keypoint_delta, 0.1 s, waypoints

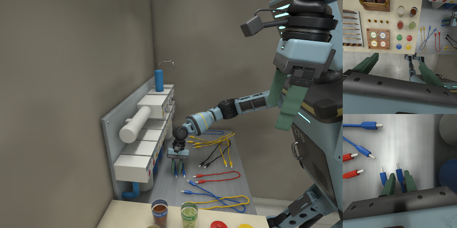R 6 675 832, -12 92 -38, -99 -15 -4, 26. L 193 132 332, -13 99 4, 32 0 95, 110. Base. Camera 693, -1 38 93, 100 3 0

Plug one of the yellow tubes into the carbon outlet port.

R500500500500500500500500501 L500500500 B500500500
